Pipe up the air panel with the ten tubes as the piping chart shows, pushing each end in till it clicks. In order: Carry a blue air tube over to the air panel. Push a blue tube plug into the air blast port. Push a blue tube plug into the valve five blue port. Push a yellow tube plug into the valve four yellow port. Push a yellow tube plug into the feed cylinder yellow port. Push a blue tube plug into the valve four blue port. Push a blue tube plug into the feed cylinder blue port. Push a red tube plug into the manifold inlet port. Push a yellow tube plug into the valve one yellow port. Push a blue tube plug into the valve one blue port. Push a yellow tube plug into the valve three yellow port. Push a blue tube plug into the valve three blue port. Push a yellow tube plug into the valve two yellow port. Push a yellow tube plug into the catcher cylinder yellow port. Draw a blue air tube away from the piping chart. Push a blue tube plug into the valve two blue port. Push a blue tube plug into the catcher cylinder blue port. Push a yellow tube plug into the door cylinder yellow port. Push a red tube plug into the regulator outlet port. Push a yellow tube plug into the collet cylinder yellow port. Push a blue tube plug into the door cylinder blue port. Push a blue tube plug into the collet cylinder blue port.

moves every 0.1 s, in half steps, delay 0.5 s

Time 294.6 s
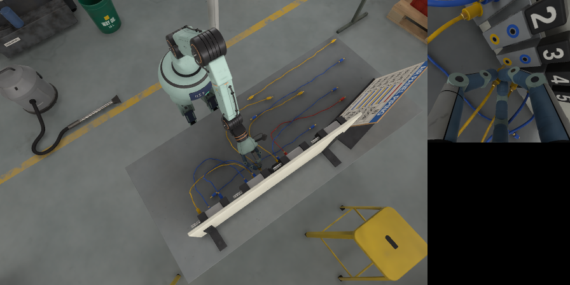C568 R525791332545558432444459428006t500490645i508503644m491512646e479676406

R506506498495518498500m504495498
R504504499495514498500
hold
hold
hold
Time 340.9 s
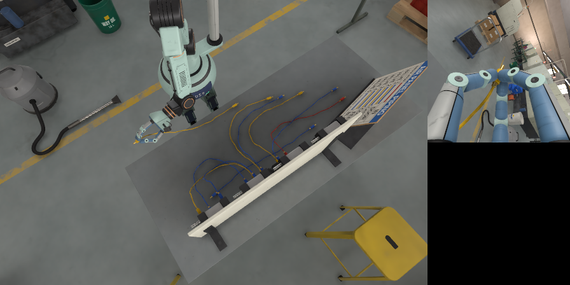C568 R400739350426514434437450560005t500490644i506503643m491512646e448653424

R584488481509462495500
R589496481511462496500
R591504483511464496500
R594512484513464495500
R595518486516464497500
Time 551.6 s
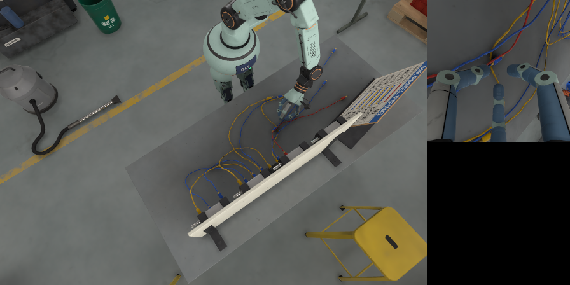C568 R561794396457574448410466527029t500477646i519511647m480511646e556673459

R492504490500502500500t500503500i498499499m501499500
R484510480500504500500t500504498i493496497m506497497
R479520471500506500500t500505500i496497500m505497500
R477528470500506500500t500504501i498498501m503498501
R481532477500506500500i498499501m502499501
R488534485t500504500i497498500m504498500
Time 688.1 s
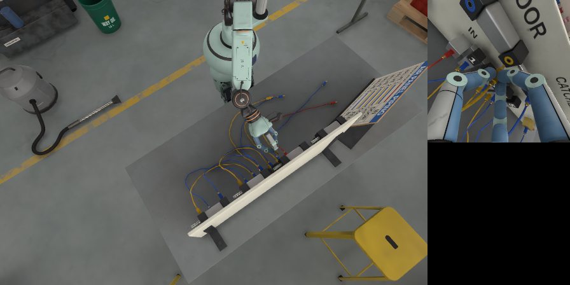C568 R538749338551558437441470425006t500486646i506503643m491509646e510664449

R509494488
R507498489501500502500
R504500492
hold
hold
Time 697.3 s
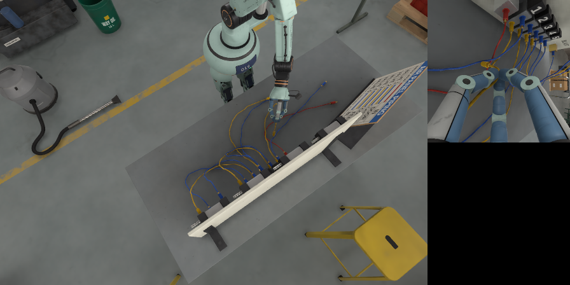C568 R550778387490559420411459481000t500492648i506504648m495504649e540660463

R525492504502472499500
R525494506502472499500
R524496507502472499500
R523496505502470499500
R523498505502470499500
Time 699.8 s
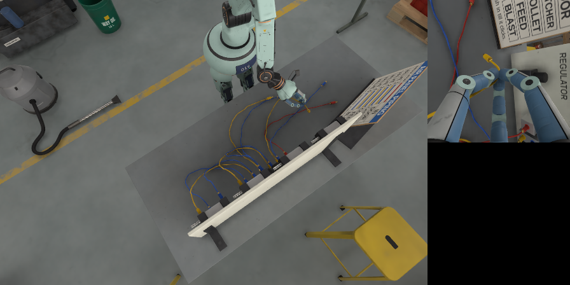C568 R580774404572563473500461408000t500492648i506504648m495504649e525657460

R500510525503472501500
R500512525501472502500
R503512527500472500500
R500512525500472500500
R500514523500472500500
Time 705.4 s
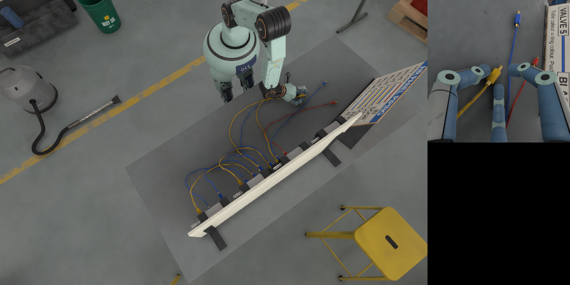C568 R592807434579559516546460421028t500479646i520511647m482512646e538685437

R501510497i494496496m504491496
R501508497t500501500i495497497m505490496
R501506497
R501504497
hold
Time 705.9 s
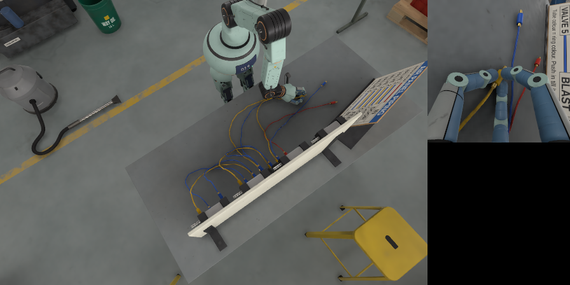C568 R592809434580558516546459421009t500490643i511506645m490513645e539687436

hold
hold
R499504498
R499502498
R499500498i497498499m505492497
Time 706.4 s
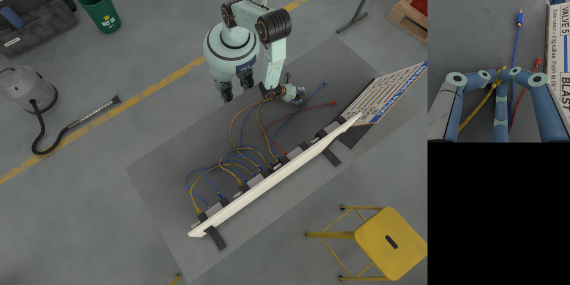C568 R592809434579559516546460421007t500490643i508504643m490512645e539687436

R500494500
R500488500
R500480500t500504498i501501501m504494497
R497466499t500504499i503502503m502496499
R493456498
R493454498t500502499i501501500m500496499
R494458500t500501500i501501500m499497500
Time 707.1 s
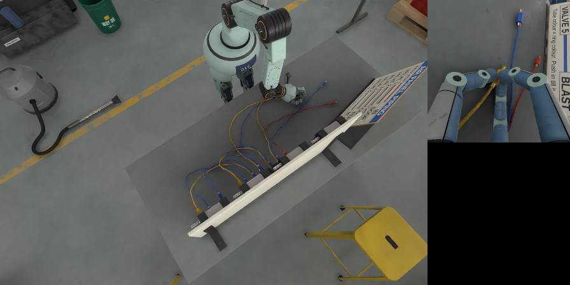C568 R592808434579559516546460421006t500488644i507503642m490510645e539686436

R497474499
Ri499500500m501497499
R500500500i499500500m502497499
Rt500503499
hold
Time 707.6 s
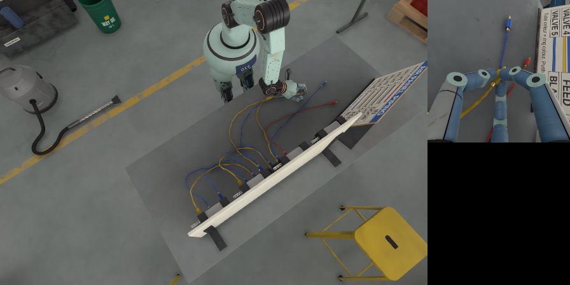C568 R591799434579559516546460421008t500488645i509505645m490510645e536678441

Rm503498499
hold
hold
R509502501500494500500
R518502502500486500500
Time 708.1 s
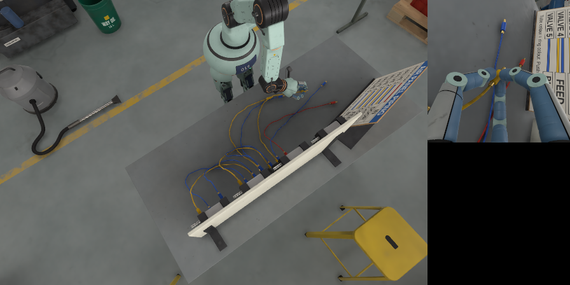C568 R590796433579559516546460421009t500487645i508505644m488510646e535675443

R527504503500478500500
R534508505500472500500
R538512506500470500500m501497499
R537514504500468500500
R535518503500468500500
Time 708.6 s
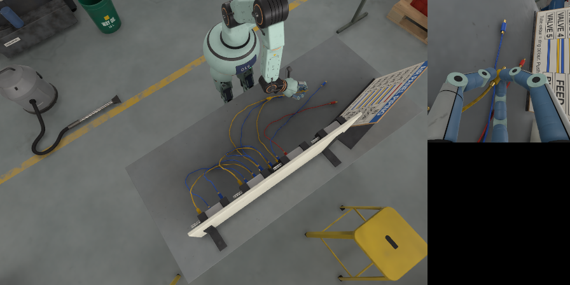C568 R591796434579559517547460422009t500488645i508505644m489510646e535675443

R532524501500470500500
R530526500500472500500
R527526499500472500500
R523522498500478500500
R516516498500486500500
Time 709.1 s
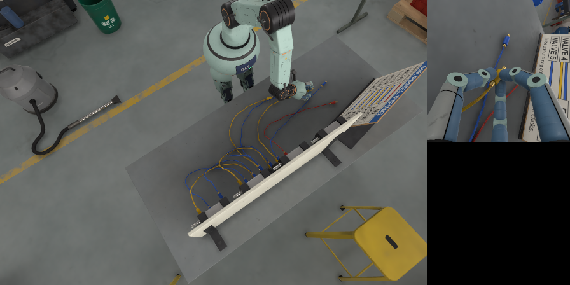C568 R600798435572559536565459436009t500488645i508505644m489510646e542681442

R506508500500494500500
hold
hold
hold
R502504499
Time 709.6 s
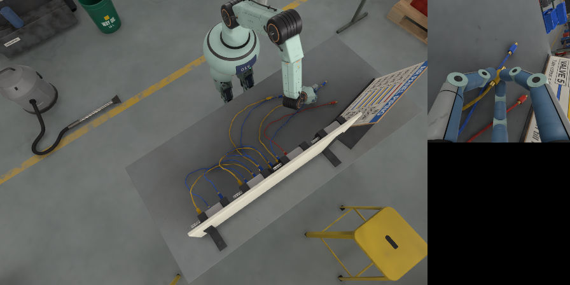C568 R608804436560559554580460455009t500488645i508505644m489510646e550692438

R502508499
R502508499i499499500m503497499
R502506499t500502499m502498499
R500504500t500501500i500499500m501499500
Rt500499500i502501500m499500500
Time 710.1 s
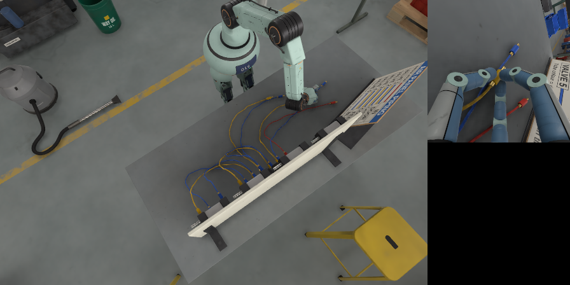C568 R608805436559559555581460457009t500488645i508505644m489510646e551693438

Rt500498500m498501500
Ri502502500
hold
Rm499500500
R503504501m500499500
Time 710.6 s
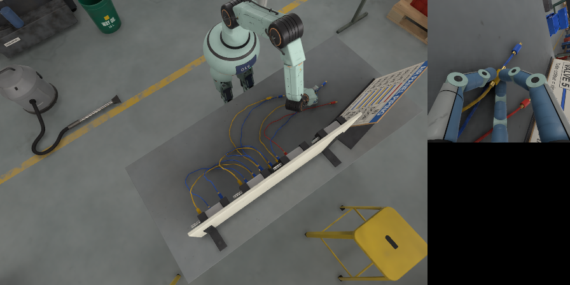C568 R609807436559559555581460457008t500487646i508504644m489511646e551695437

R503508503
R503510503
R501512502t500497501i500500502m502495500
R502512499t500496502m498497500
R502512499
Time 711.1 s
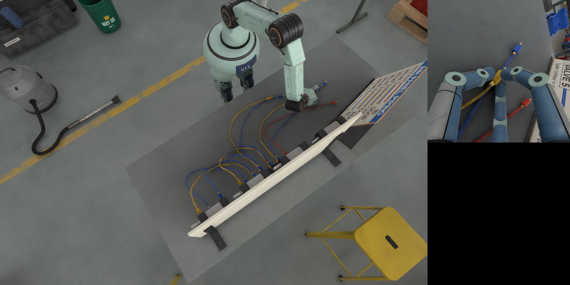C568 R609807436559559555581460457013t500486645i510506644m487512646e551695437

Rt500497502m500495499
R502510499t500500501i496497497m504492497
R504508499t500503499i492495495m508490495
R504506499t500503499i491495495m509490495
hold
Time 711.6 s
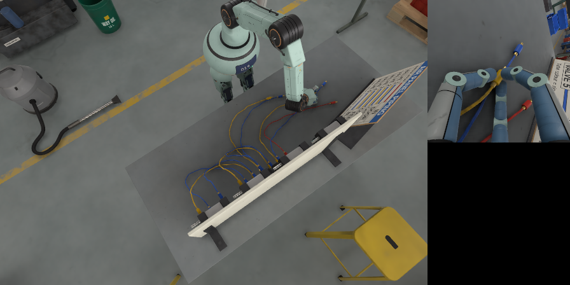C568 R609808436559558556581460457011t500488644i510506646m489511646e552696437

R502504499
R502502499
R502500499
R502498499
R500496500
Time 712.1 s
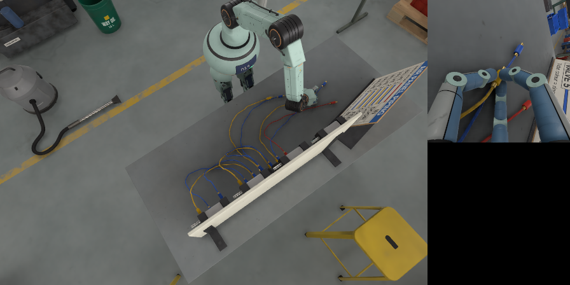C568 R609808436559559556581460457007t500489644i508504645m490511646e552696437

R500490500i495498497m507492495
R500484500t500503499i497499498m506493496
R497470499
R494458496
R494454496500498500500
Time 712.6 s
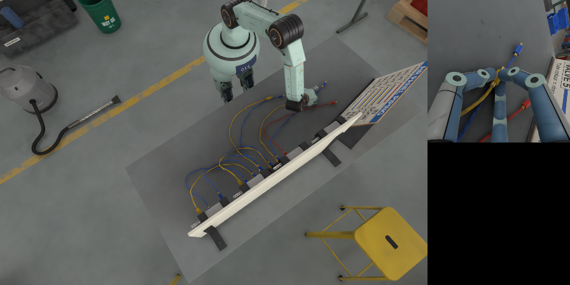C568 R609808436559559555581460457007t500487645i507503644m490509646e552696437

R496458495
R499472496
hold
hold
hold
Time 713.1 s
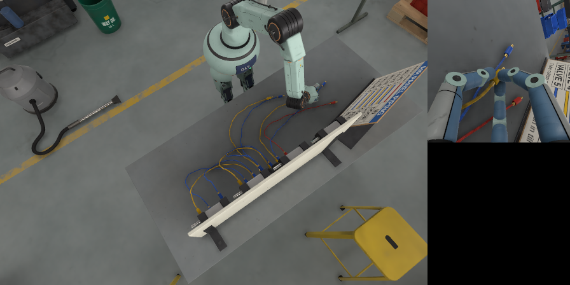C568 R609800436559559555581460457007t500486645i507503644m489509646e550690439

R487484494500510500500
R474468486500520500500
R462454482499526498500
R457448479501530497500
R453444476502534499500
R453444474502534499500
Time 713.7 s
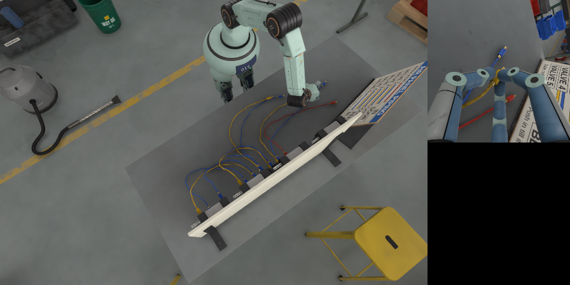C568 R608796435558559556581460458007t500486646i507503644m489509646e548686441

R451444470500534500500
R453446468500534500500
R452448466502534499500
R451450462501534497500
R450454460501534497500
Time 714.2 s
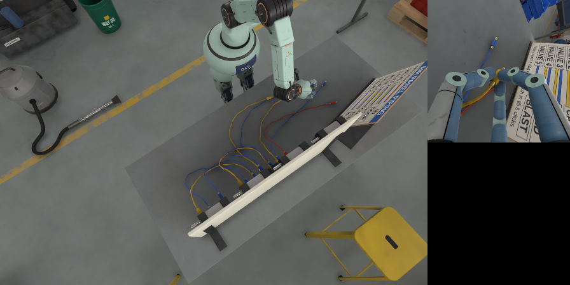C568 R598783430571558540567459438007t500486646i507503644m489509646e537673446

R447456457502534499500
R446458455504534499500
R445460452504536499500
R443462448502536499500
R441464447502534499500
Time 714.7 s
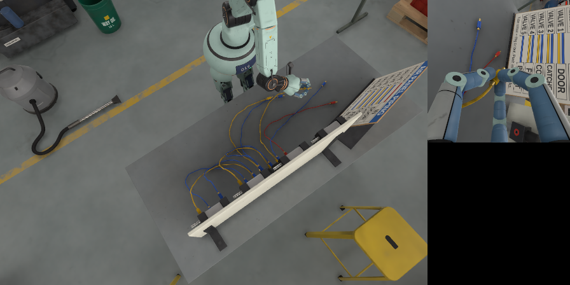C568 R585769420581557515544459420007t500486646i507503644m489509646e524660456

R438468445503534497500
R436472444505534496500
R434476440505534496500
R432478439504534499500i498499499
R432482435503536497500t500505498i497499499m507494496
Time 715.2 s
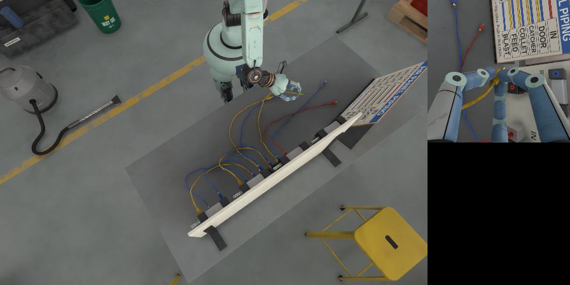C568 R570757407582556489515461409007t500486646i507503644m489509646e515653465

R435484430503536497500t500506497i496498498m508493495
R439488424503534497500t500507497i495497497m509492495
R444488420502532495500
R455492414501530496500
R466494408497528497500i495498497
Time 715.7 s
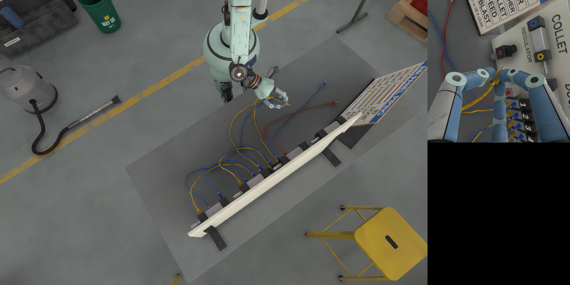C568 R552750391577554466484465408007t500486646i507503644m489509646e509651468

R479496405497526497500
R492502405497524499500
R510510407498518501500
R525516415498510501500
R532518434499506503500
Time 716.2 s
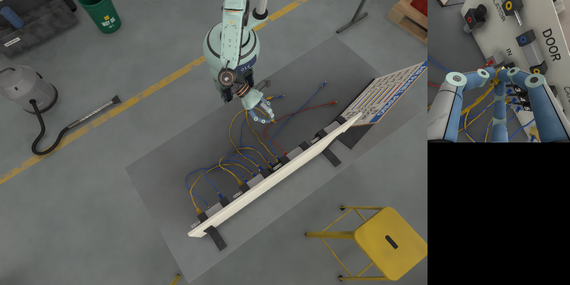C568 R535746369566552446456469416007t500486645i507503644m490508646e506653464

R531518455501502502500
R520510478
Rt500506497i497499498m507493495
Rt500504498i499500500m506494496
R500500500
